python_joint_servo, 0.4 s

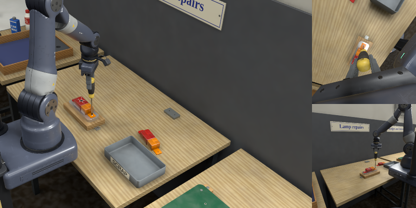R joints -24 18 110 1 51 -108, 363 139 224, 0 1 -100, -74 -67 -1, 31. Torso joints 589. Base. Camera -383 -1091 1136, 56 60 -57, 76 -64 8
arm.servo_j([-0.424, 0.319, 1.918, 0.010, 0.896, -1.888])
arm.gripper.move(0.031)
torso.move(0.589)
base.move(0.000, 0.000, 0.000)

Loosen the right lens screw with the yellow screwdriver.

arm.servo_j([-0.420, 0.321, 1.924, -0.001, 0.887, -2.786])
arm.gripper.move(0.022)
